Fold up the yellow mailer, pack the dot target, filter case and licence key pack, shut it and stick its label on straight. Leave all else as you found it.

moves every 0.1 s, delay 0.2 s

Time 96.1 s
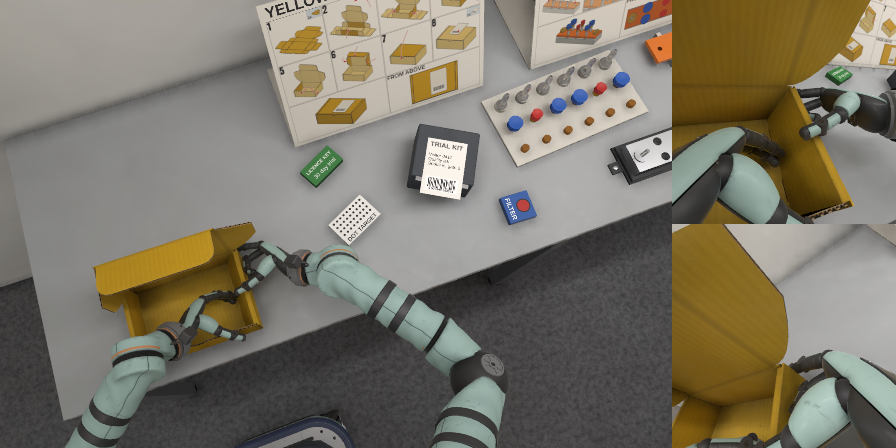C574 R452755300411520458471546584050t514494604i520585604m504528569e555732252 L453758280582557494523456413076t514505605i516415605m503418606e387744201

Rm501502508 L511501501503517500500t498488502i504510502m500503500
Rm501503510 L512501501504517499500t498482502i505514503m501506500
R494498495502499501500m501504511 L510501500503515498500t498483502i505514503m501505500
R495500495505499501500m500505511 L505501499502509499500t497485502i504509502
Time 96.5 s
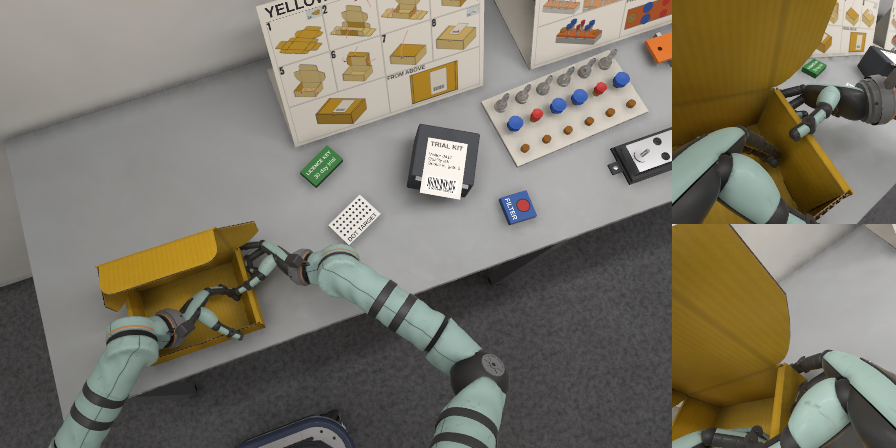C574 R453755300411520458471546584049t514494604i520585605m505527568e556731252 L454757281578559479506460408077t516505605i512414604m502418605e387740205

R495503494511500503500m499505511 L503501499500503499500t496489501i504501500m500499500
R496506493518500506500m498505511 L502502499498500498500t495493501i504499500m500497500
R496509492522499506500 L502502499497499498500t495495501i504498500
R496511492521499506500m498505509 L501502499497497499500t495497501i504497500m500497500
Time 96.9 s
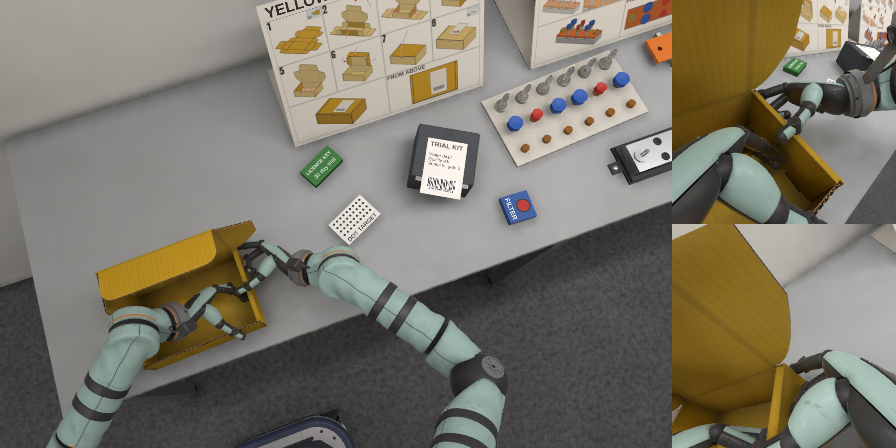C574 R453755300411522460469534589050t518494604i519585604m506527571e555736248 L456757281576559474498461408068t518503605i513424606m503422606e387739206

R496511492518500506500m499505507 L500503499498496499500t496497500i504496500
R496511492514500505500m499504504 L499502498500496499500
R496510494506500502500m501502500 L498502498500495500500t497491501i503498500m501500500
R496507496496501498500 L498501499500494500500t497491502i502499500m500501500
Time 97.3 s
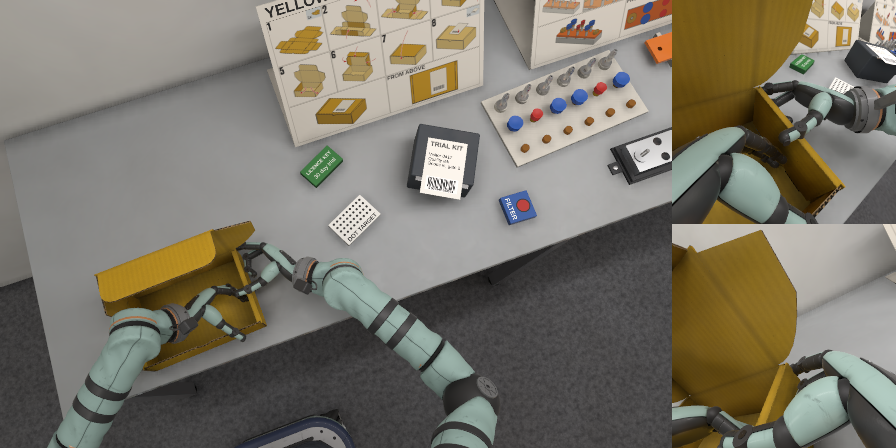C574 R453756300409524465466508594049t538496602i519586604m503529575e552743241 L455757281579557476504458409072t516506605i515424606m503419606e387740205

R495501498482501494500 L497501499501492500500t497493501i501499500
R495494501468501490500m503496494 L496501497501491500500t497496501i501498500m500500499
R496492502470502491500t485503502i499495501m504494492 L496501497500493500500t497499500i501495499m500498500
R499494501486502496500t493501501i499497501m504495492 Lt496499500
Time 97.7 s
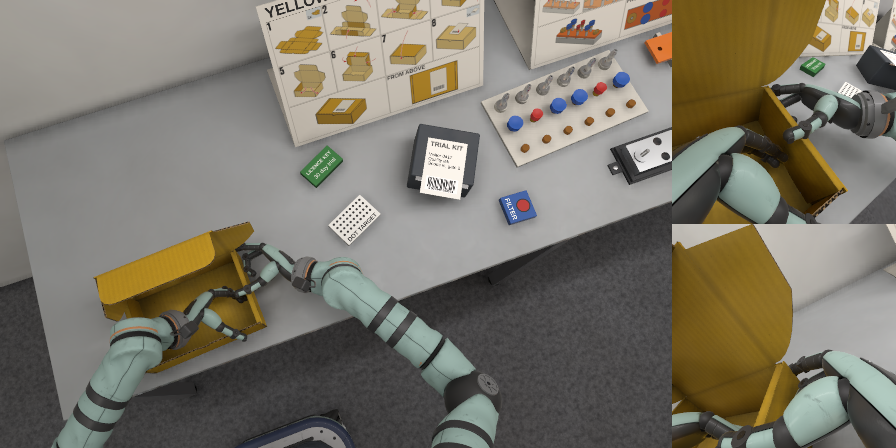C574 R452756300411522460467530590052t526492603i520584605m504530573e555733250 L455757280581557485513458410071t516504605i517422606m503420606e386742202

Rt498500500m501498497 L499501498501499500500t495498500
Rm498502502 Lt494497500
R500498499m497503505 Lt494496500
R499498499500500499500 Lt494496500
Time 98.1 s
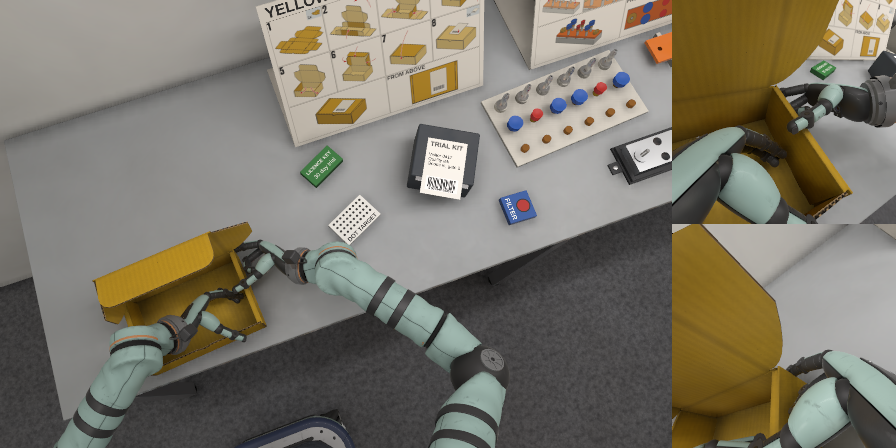C574 R452755300411519458471550582047t515494604i520583605m508525566e555730253 L454758280581557489517458411076t516506604i518418605m503418606e386743201

R500499498500502499500 L499501499500502500500t494496500
R503499497500506500500 L498501499500506500500t494496500
R504498496500507500500 L497501498501507500500t494496500
R502498496500505500500 L497501497501505500500t494495501
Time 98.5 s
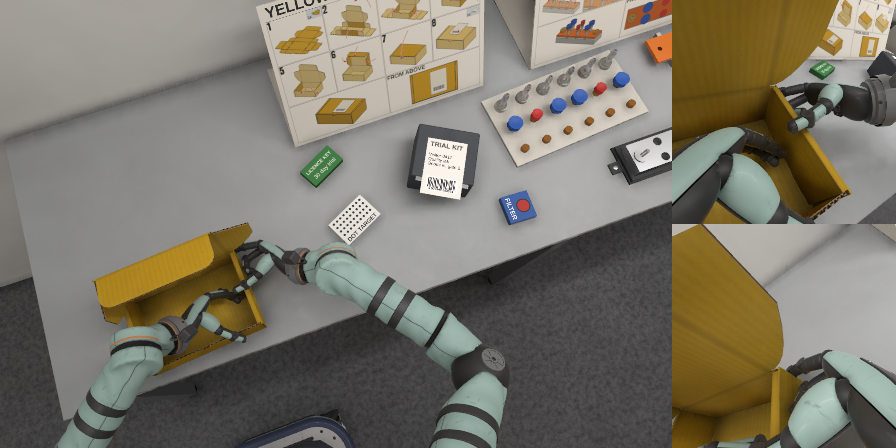C574 R452755300410519460474550583049t515494604i520582605m505528571e557729253 L454758280581557486515457411075t514505604i518418605m503418606e386742202

R500499500500503500500 L498500495501503500500
R498498506 L499500490t495495501
R500497511498499500500 L498497489501502502500
R505497515494496498500 L496491493502503505500t498497500
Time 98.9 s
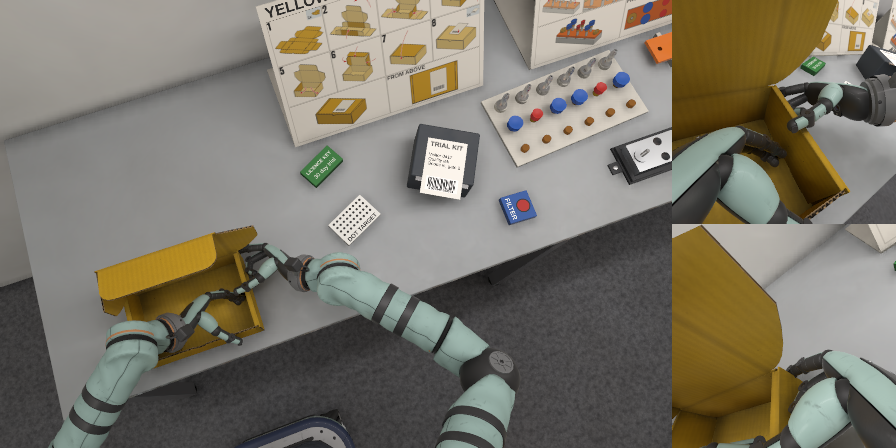C574 R453755301408519466479550584048t515494604i519582606m505528571e558728253 L454757278580557481509458410073t511503604i518418605m503418606e385742201

R513498517490492497500 L494484496504505512500t502501500
R521500518486489497500 L490477496507509523500t504503500
R525495517488490498500 L486477498509512531500t504503500
R525485514496495499500 L482484502510514535500e495467526
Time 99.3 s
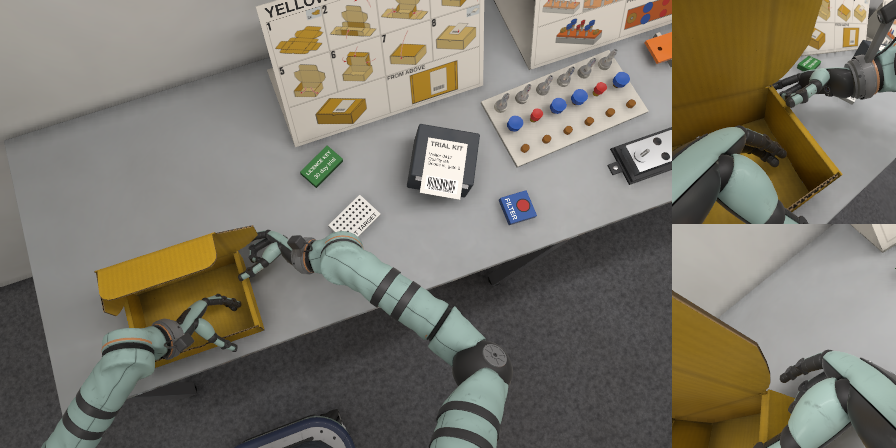C574 R457754308412517456474560575048t515494604i519581606m505528571e554726257 L451753275570569480509464407071t509501605i518418605m503418606e380736206

R523480511502498500500 L477490504510515535500
R521478511505499500500 L471494505509513531500
R515482509508500500500 L469499503507509523500
R508489505511501500500 L471503500504505513500
